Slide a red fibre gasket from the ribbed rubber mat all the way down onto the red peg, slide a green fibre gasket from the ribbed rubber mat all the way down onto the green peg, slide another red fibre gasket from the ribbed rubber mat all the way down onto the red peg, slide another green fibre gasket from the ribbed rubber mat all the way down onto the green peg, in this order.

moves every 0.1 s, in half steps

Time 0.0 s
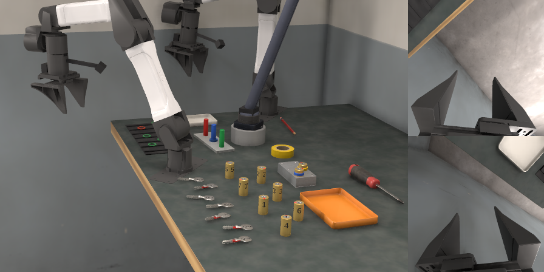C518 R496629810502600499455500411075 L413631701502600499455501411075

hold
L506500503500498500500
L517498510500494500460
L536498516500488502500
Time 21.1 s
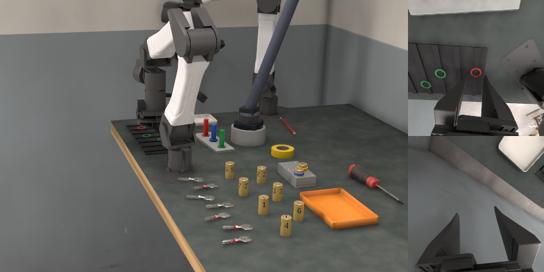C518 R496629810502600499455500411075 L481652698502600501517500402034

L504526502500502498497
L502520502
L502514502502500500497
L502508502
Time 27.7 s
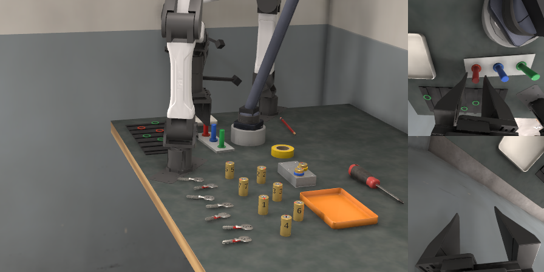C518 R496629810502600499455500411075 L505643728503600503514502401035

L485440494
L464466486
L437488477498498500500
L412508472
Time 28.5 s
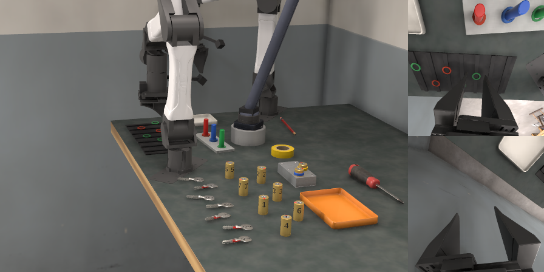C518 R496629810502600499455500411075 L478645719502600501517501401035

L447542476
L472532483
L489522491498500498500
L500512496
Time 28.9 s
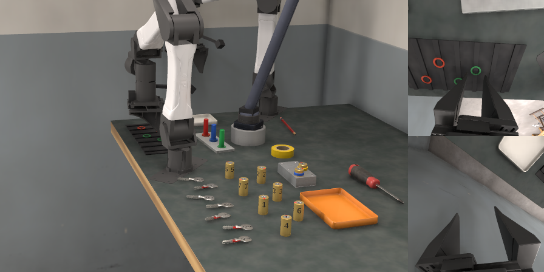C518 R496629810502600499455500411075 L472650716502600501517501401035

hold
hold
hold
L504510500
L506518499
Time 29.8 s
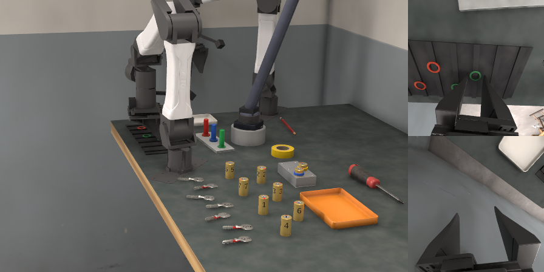C518 R496629810502600499455500411075 L473655716502600501517500401029

hold
L502504500500500500497
L504502500
L502502500500500498497
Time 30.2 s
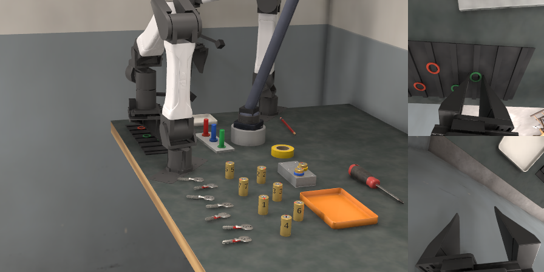C518 R496629810502600499455500411075 L473656716502600501517501401026

L502502500
L502502500500500500497
L502502500
hold
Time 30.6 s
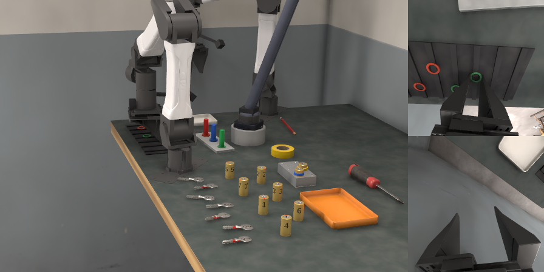C518 R496629810502600499455500411075 L473656716502600501517501401023

L502500500500500500490
L500488500500500500490
L502472500502502500490
L514446498502504502500
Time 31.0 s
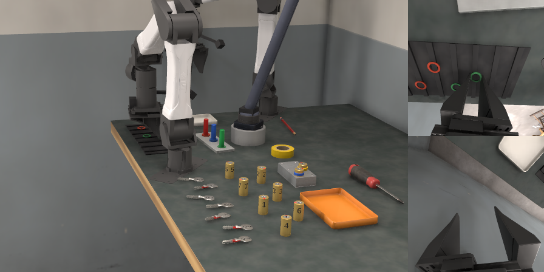C518 R496629810502600499455500411075 L474653716503600501516500401022

L528428495502508502500
L551424486502512502500
L572436476502516500500
L595460469500520498500
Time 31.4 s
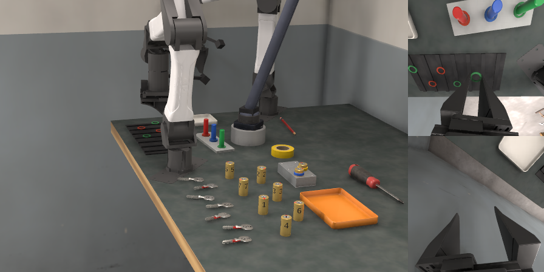C518 R496629810502600499455500411075 L484640713503600502507502400022

L607480465498520498500
L612494461498520500500
L612496457498520500500
L602496462500520500500
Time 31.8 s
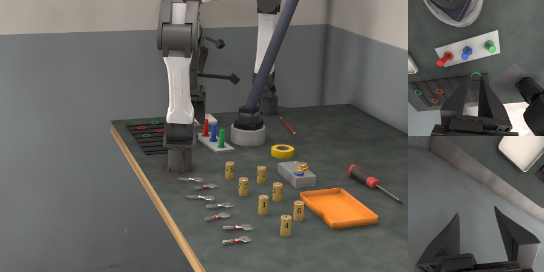C518 R496629810502600499455500411075 L502638708504600502495502400022

L589496468500518500500
L567504472498516500500
L544512477496512500500
L522514485496506502500
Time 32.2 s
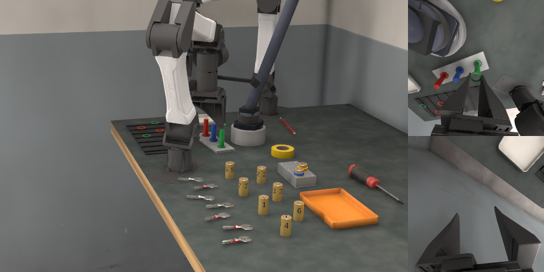C518 R496629810502600499455500411075 L517639702504600501484502401022

L507512493
hold
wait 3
L498504500500502502500
L498508500
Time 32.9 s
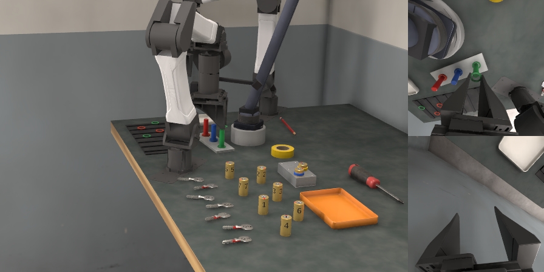C518 R496629810502600499455500411075 L517640702504600500484501401022

L496510498500504504500
L498510498
L498510500
L500512500500500500500
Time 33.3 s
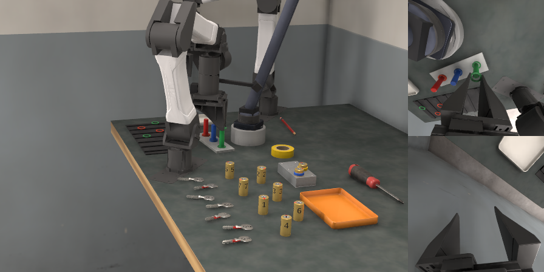C518 R496629810502600499455500411075 L517641702502600501483501402022

L500514498
L498516498
L498514500
L500510500
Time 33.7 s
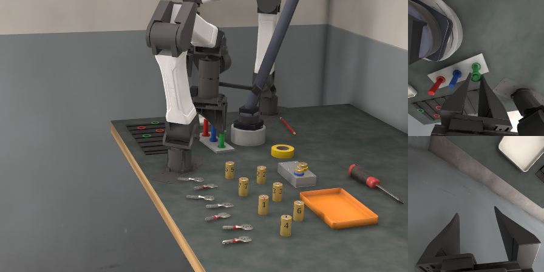C518 R496629810502600499455500411075 L517643702503600501483501402022

hold
L498504500
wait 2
L498508500
L498514500
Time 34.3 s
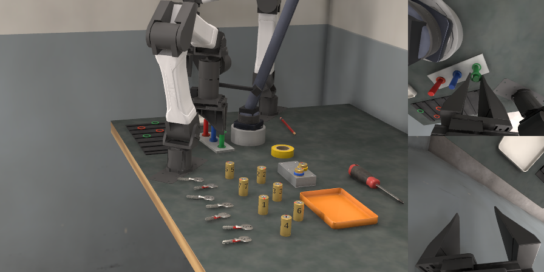C518 R496629810502600499455500411075 L517644702503600501483501401022

L498522498
L498528500
L498532500
L498534500
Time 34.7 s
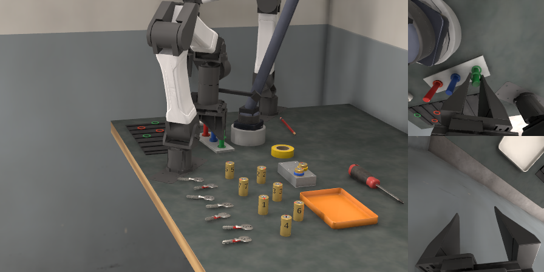C518 R496629810502600499455500411075 L517648702503600501483501401022

L498530500
L500526500
L500518500
L498512498
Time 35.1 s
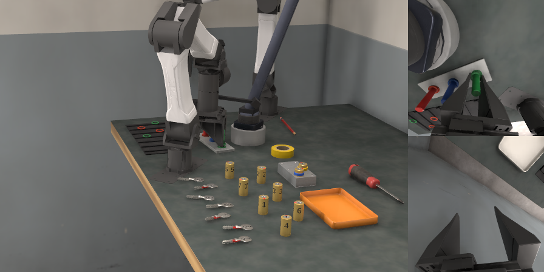C518 R496629810502600499455500411075 L517653702503600501483501402022

L498508498
hold
hold
L498504498500498500512
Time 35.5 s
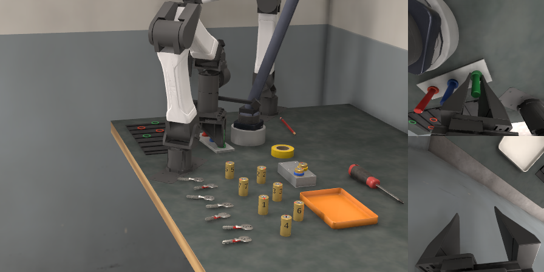C518 R496629810502600499455500411075 L517653702503600501483501401022

hold
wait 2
L500498500
L500486502
L500468504502500500500
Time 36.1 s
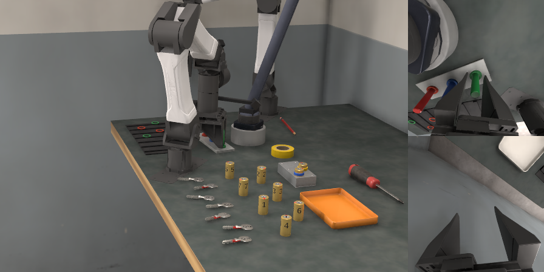C518 R496629810502600499455500411075 L517653702502600500483501401034

L503446506
L500428504
L498414502
L493414505
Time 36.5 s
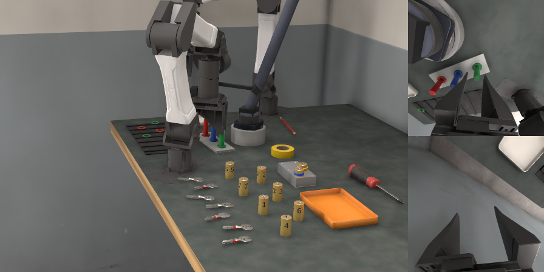C518 R496629810502600499455500411075 L516641703503600502483502401034

L481424512
L466444520498500502500
L455466525
L455482527
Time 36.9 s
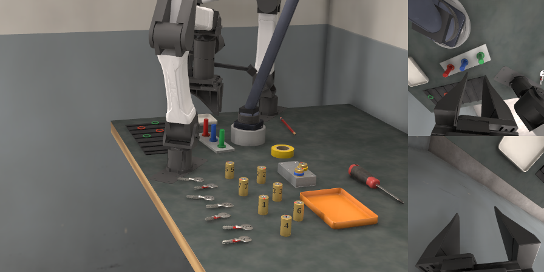C518 R496629810502600499455500411075 L512630705502600501483502401034

L464492522502500500500
L478496515
hold
hold
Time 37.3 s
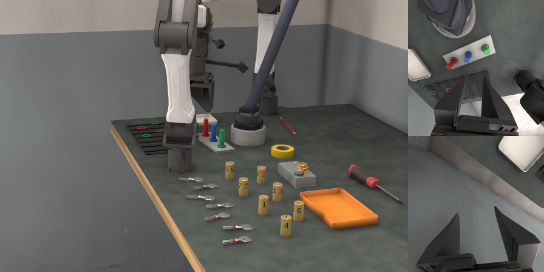C518 R496629810502600499455500411075 L506629709502600501483502401034

L498498504
hold
hold
hold
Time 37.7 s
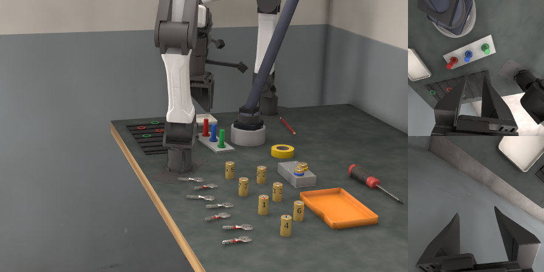C518 R496629810502600499455500411075 L506629709502600501483502401034

hold
hold
hold
hold
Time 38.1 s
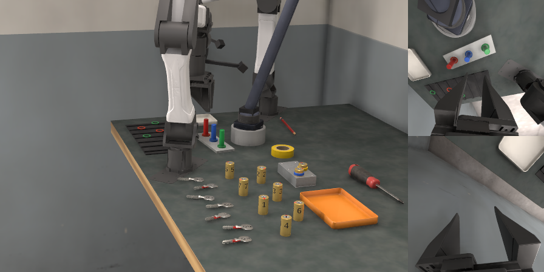C518 R496629810502600499455500411075 L506629709502600501483502401034

done
